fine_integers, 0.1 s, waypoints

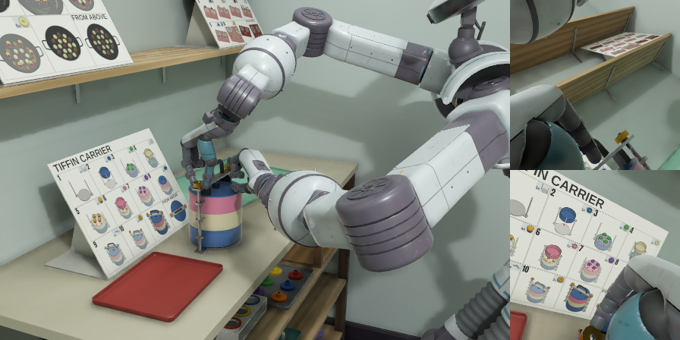R 734 154 197, 0 2 -100, 88 -47 -1, 9, tips 20 37 152, 23 79 154, 8 54 83. L 664 78 181, 66 -51 -55, -32 48 -82, 3, tips 21 -41 153, 24 -75 155, 9 -54 93. Base. Camera 280 1416 635, 23 -93 -29, -97 -24 1
73442,15382,19715,-26724,-16094,-171,909,2015,3699,15249,2336,7893,15401,846,5404,8336,66386,7836,18069,-8584,22469,-10985,346,2065,-4097,15295,2381,-7525,15483,862,-5442,9294,0,0,0

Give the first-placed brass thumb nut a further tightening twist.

73471,15568,19695,-28885,-12296,-99,0,2232,5060,14888,2512,6623,15055,847,5505,7955,66427,7810,17378,-8666,22538,-10943,1925,2220,-2530,15589,2323,-7538,15500,797,-5440,9316,-3,20,3
